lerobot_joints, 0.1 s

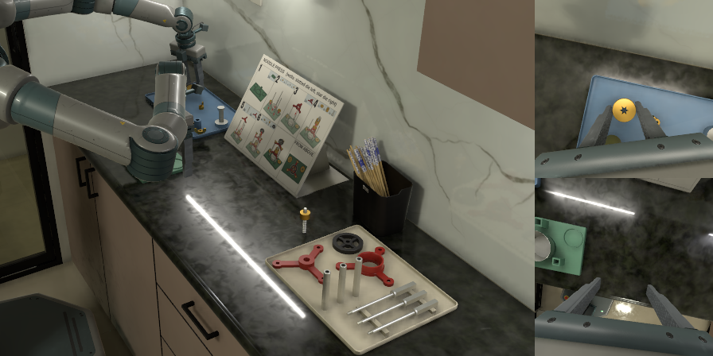R joints 69 43 -75 118 77 -98 57, 523 -197 137, 0 0 -100, 26 -97 0, 105. L joints 80 41 -98 58 -97 67 -129, 772 454 55, 15 10 -98, 51 -86 0, 53. Torso joints 770. Base. Camera 96 -1877 1140, 33 79 -52, 93 -37 1
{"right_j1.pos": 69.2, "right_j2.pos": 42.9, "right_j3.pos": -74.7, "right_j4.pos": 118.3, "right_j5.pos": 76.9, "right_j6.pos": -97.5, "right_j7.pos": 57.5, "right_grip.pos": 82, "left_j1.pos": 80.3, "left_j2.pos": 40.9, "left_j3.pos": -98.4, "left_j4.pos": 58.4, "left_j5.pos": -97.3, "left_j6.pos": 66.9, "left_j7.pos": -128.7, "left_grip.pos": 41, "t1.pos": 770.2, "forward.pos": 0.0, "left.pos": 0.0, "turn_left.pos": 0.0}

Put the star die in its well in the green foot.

{"right_j1.pos": 69.2, "right_j2.pos": 42.9, "right_j3.pos": -74.7, "right_j4.pos": 118.3, "right_j5.pos": 76.9, "right_j6.pos": -97.5, "right_j7.pos": 57.4, "right_grip.pos": 82, "left_j1.pos": 82.5, "left_j2.pos": 42.5, "left_j3.pos": -99.5, "left_j4.pos": 72.4, "left_j5.pos": -100.6, "left_j6.pos": 69.9, "left_j7.pos": -116.0, "left_grip.pos": 34, "t1.pos": 770.2, "forward.pos": 0.2, "left.pos": -0.1, "turn_left.pos": 0.0}
